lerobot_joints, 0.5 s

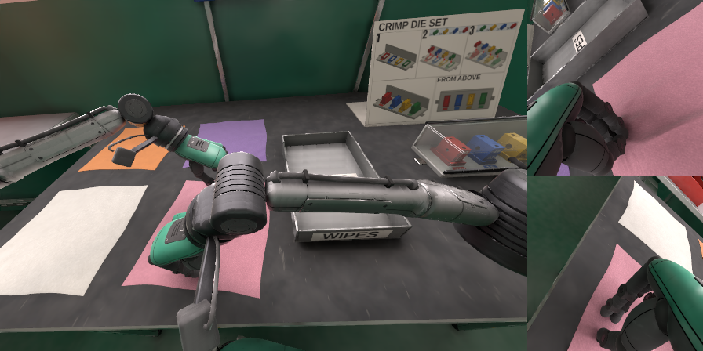R joints 94 10 -81 118 76 -64 8, 292 178 16, -1 3 -100, -15 99 3, 10, tips 14 19 124, 22 45 124, 6 45 124, -10 40 66, -22 39 60. L joints 86 73 -66 112 113 -68 -48, 482 208 13, 0 -2 -100, -15 99 -2, 0, tips 16 -41 120, 22 -48 123, 5 -38 118, -10 -41 62, -21 -39 56. Torso joints 112. Base. Head 12 28. Camera 224 19 340, 68 18 -71, 20 -98 -7
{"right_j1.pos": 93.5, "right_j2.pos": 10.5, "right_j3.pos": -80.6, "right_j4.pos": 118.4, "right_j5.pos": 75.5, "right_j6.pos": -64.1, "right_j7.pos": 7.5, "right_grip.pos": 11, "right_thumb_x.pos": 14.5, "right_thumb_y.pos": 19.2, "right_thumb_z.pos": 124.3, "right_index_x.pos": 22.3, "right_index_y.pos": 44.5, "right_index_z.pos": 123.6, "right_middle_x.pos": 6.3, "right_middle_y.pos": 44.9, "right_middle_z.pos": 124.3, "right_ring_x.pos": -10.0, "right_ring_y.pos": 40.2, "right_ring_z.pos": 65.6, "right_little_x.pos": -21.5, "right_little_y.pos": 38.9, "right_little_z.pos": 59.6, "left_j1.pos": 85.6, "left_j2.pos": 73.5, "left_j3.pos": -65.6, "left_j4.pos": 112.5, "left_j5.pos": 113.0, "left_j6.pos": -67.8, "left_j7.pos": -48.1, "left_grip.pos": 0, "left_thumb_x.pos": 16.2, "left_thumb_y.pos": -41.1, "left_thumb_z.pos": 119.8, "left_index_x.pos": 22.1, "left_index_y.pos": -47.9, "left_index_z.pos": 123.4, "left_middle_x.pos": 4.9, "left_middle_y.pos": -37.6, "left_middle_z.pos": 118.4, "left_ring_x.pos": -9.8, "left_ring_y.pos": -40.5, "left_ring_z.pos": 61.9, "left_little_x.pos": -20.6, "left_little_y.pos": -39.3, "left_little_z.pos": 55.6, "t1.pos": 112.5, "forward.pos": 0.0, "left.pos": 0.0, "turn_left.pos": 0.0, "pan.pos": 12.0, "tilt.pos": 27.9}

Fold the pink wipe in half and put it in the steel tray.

{"right_j1.pos": 93.2, "right_j2.pos": 10.6, "right_j3.pos": -80.8, "right_j4.pos": 118.4, "right_j5.pos": 75.2, "right_j6.pos": -63.7, "right_j7.pos": 7.5, "right_grip.pos": 0, "right_thumb_x.pos": 14.7, "right_thumb_y.pos": 35.3, "right_thumb_z.pos": 123.9, "right_index_x.pos": 23.3, "right_index_y.pos": 46.3, "right_index_z.pos": 124.8, "right_middle_x.pos": 5.9, "right_middle_y.pos": 46.3, "right_middle_z.pos": 124.9, "right_ring_x.pos": -9.9, "right_ring_y.pos": 40.2, "right_ring_z.pos": 66.5, "right_little_x.pos": -21.0, "right_little_y.pos": 39.0, "right_little_z.pos": 59.8, "left_j1.pos": 85.5, "left_j2.pos": 73.5, "left_j3.pos": -65.6, "left_j4.pos": 112.4, "left_j5.pos": 113.0, "left_j6.pos": -67.8, "left_j7.pos": -48.2, "left_grip.pos": 0, "left_thumb_x.pos": 19.3, "left_thumb_y.pos": -66.5, "left_thumb_z.pos": 108.0, "left_index_x.pos": 17.1, "left_index_y.pos": -29.1, "left_index_z.pos": 115.1, "left_middle_x.pos": 3.8, "left_middle_y.pos": -30.1, "left_middle_z.pos": 114.5, "left_ring_x.pos": -9.7, "left_ring_y.pos": -41.5, "left_ring_z.pos": 56.4, "left_little_x.pos": -21.0, "left_little_y.pos": -40.5, "left_little_z.pos": 51.6, "t1.pos": 112.4, "forward.pos": 0.0, "left.pos": 0.0, "turn_left.pos": 0.0, "pan.pos": 12.0, "tilt.pos": 27.9}
